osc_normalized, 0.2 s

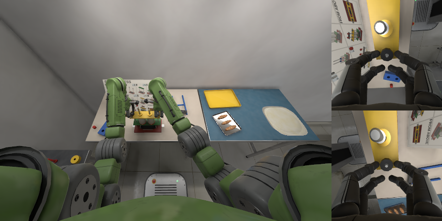R 516 37 1036, 0 0 -100, 100 -9 0, 32, tips 18 -24 147, 18 24 147, -18 12 143, -18 -12 144. L 520 246 1036, 0 0 -100, -100 9 0, 31, tips 19 24 146, 18 -23 147, -18 -11 143, -18 11 143. Base. Camera 105 1 1677, 56 0 -83, -1 -100 0

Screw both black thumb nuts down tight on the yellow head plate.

[0.046, 0.013, 0.001, 0.002, 0.001, 0.707, 0.42, 0.000, 0.011, -0.001, 0.000, -0.006, -0.007, 0.000, 0.038, 0.005, 0.000, -0.037, 0.007, -0.047, -0.007, -0.002, 0.000, 0.004, 0.694, 0.43, 0.000, -0.008, 0.000, 0.000, 0.002, 0.000, 0.000, -0.048, 0.013, 0.000, 0.048, 0.014, 0.000, 0.000, 0.000]
